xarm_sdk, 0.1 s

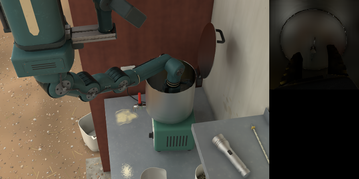R 476 238 246, -7 1 -100, 21 -98 -3, 73. Base. Camera 202 -898 1553, 6 69 -72, 99 -13 -4
arm.set_servo_cartesian([476.3, 238.1, 245.7, -178.4, 3.7, 12.3])
arm.set_gripper_position(672)
base.move(0.0, 0.0, 0.0)

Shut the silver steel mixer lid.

arm.set_servo_cartesian([476.8, 238.4, 290.1, -178.7, 3.3, 10.5])
arm.set_gripper_position(846)
base.move(-0.1, 0.0, 0.0)
